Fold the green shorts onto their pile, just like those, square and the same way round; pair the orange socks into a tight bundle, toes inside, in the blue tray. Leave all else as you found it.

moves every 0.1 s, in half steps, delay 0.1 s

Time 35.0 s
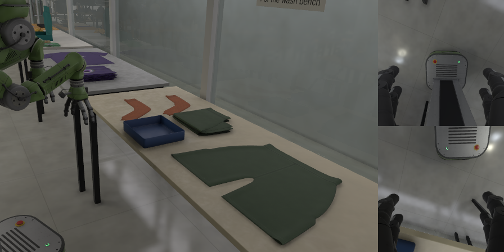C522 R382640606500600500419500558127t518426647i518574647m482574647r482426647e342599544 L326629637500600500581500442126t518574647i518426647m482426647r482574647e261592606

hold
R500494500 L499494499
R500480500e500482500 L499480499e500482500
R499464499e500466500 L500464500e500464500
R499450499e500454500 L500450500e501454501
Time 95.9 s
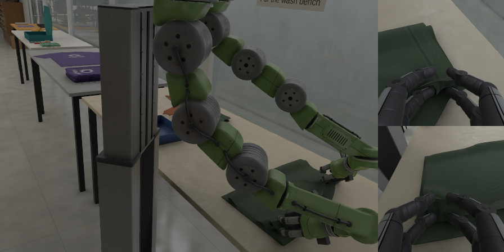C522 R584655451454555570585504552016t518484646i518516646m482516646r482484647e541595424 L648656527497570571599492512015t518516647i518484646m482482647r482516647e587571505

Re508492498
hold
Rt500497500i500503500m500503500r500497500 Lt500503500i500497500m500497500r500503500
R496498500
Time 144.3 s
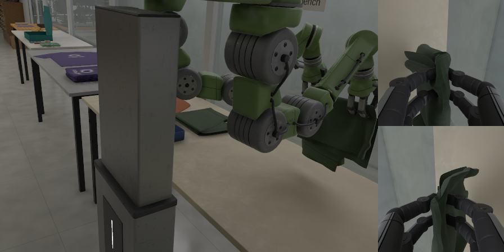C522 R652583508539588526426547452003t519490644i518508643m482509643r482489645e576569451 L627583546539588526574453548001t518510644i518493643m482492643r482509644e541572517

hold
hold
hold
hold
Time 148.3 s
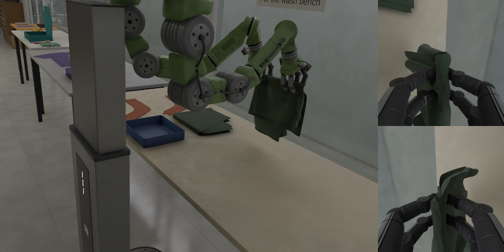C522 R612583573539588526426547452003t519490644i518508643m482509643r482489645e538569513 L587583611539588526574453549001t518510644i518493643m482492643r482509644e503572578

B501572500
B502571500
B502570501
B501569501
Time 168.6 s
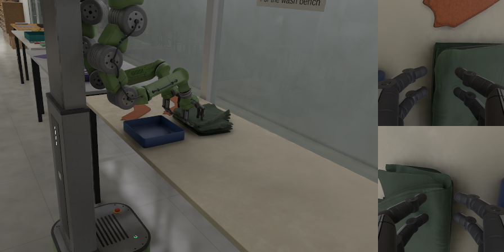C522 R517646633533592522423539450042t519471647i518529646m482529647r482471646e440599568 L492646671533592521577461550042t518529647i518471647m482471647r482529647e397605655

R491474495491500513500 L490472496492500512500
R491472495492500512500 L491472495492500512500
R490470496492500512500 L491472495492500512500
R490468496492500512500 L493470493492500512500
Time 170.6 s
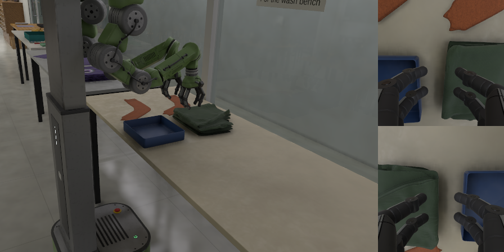C522 R512625630507600505417509445042t519471647i518529646m482529647r482471646e452586579 L487625668508600505583491555042t518529647i518471647m482471647r482529647e412593658

B508542500
B510551501
L495500509 B511557501
B512561500
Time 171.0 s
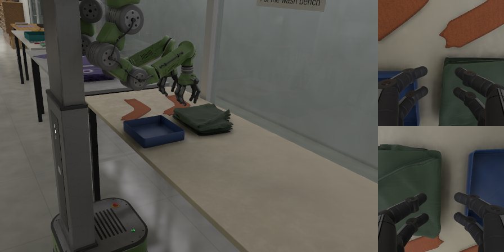C522 R506625645507600505417509445042t519471647i518529646m482529647r482471646e446586595 L481625683508600505583491555042t518529647i518471647m482471647r482529647e405594673

B512560500
B511557500
B510552500
B508544500
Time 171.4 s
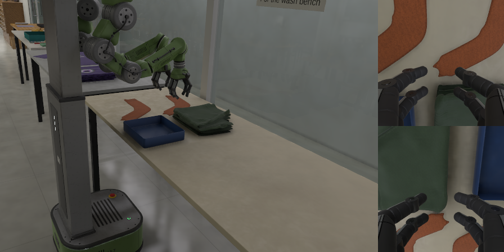C522 R496625670508600505417509445042t519471647i518529646m482529647r482471646e436586619 L471625708508600504583491555042t518529647i518471647m482471647r482529647e396593697

B506533501
B504521501
hold
hold
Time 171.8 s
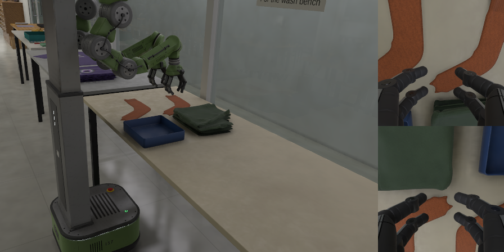C522 R490625685508600504417509445042t519471647i518529646m482529647r482471646e430586633 L464625723508600504583491555042t518529647i518471647m482471647r482529647e390593711

hold
hold
hold
hold
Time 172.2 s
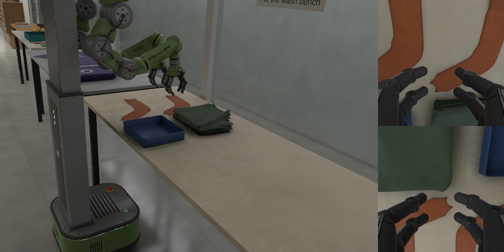C522 R491625683507600505417509445042t519471647i518529646m482529647r482471646e430586633 L465625721508600505583491555042t518529647i518471647m482471647r482529647e390593711

R492498512500504500500 L500502518
R492498515500510500500 L506502529e510492509
R492500515500512500500 L510504536500502500500e513490512
R494502516500514500500 L512504538499502501500
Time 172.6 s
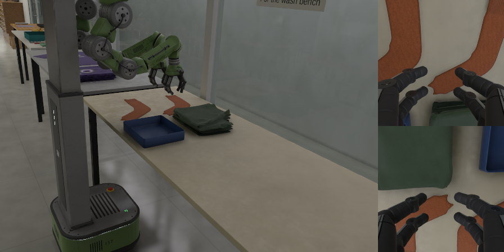C522 R489625686507600505415509448042t519471647i518529646m482529647r482471646e430586633 L466625725508600504583491555042t518529647i518471647m482471647r482529647e391593712

R492504517500516503500 L512506540
R490500520500516503500 L512506546
R488502522499516501500 L512508549500502500500
R488504522500518500500 L513508552
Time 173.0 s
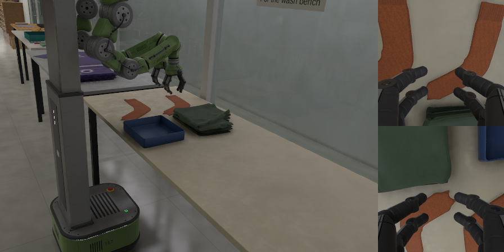C522 R488625689507600504410508457042t519471647i518529646m482529647r482471646e432586636 L469627734507600503584493554042t518529647i518471647m482471647r482529647e394592715

R490506523501520501500 L512510549499502501500
R491506522501520501500 L514510550
R491508522500520503500 L514512550501502501500
R491510522500520503500 L514512550501502501500
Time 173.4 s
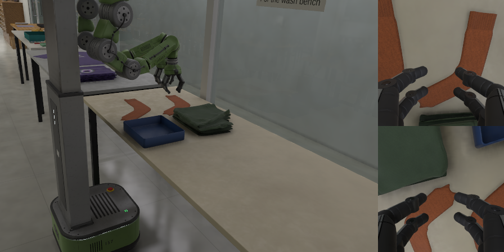C522 R486627694506600503405507470042t519471647i518529646m482529647r482471646e433587638 L472629745506600502585494553042t518529647i518471647m482471647r482529647e399591720

R490512520500522503500 L514514550
R490512520500522500500 L512514549500502500500
R491512519500524500500 L511516548499502501500
R491514519500524503500 L512516546
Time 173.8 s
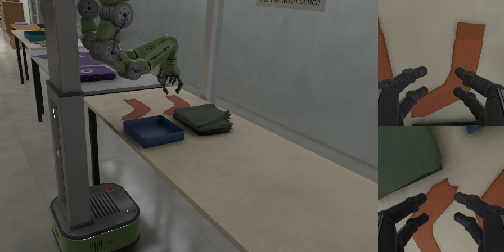C522 R485629699505600501401505486042t519471647i518529646m482529647r482471646e434589641 L475633756504600502585495552042t518529647i518471647m482471647r482529647e404590725

R492516517500524503500 L514518545500502500500
R494518516501524501500 L512518540500502500500
R492518515501524501500 L511520539500502500500
R492518512500524503500 L510520536500502500500
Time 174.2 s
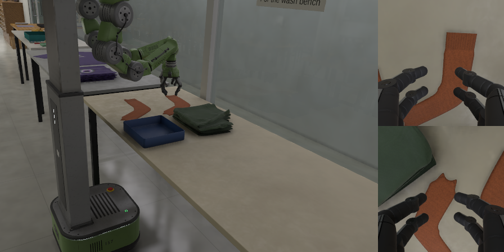C522 R483633703504600500400504503042t519471647i518529646m482529647r482471646e436591643 L478637765503600501586497551042t518529647i518471647m482471647r482529647e409588730

R493520510500524503500 L509520532500502503500
R495522509500524503500 L509520529
R496522507501524501500 L506522527500502500500
R496522504501524501500 L505522524500502500500
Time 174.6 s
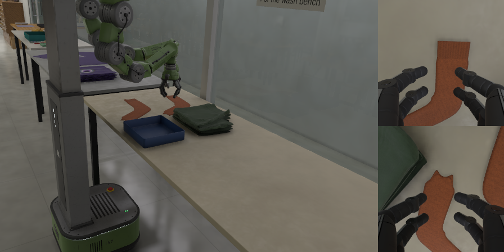C522 R482637705502600500402502519042t519471647i518529646m482529647r482471646e436593645 L480641772501600500587499550042t518529647i518471647m482471647r482529647e413586734

R497522503501524501500 L504522520500502500500
R497522500499522501500 L504520517500502500500
R499524499499518501500 L504522514500502500500
R499528499500512500500 L503524511500502500500
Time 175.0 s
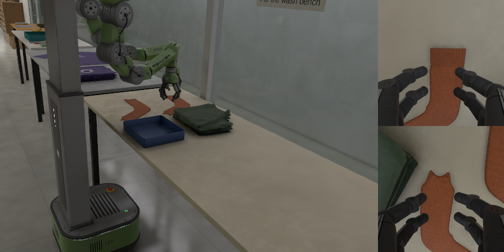C522 R482643707501600499407501538042t519471647i518529646m482529647r482471646e437596646 L482647777501600500588500548042t518529647i518471647m482471647r482529647e415585737

R500532497 L502528510
R500536497500504500500 L500528508500502500500
R500538497500504500500 L500528506
R500538497503504500500 L502526504
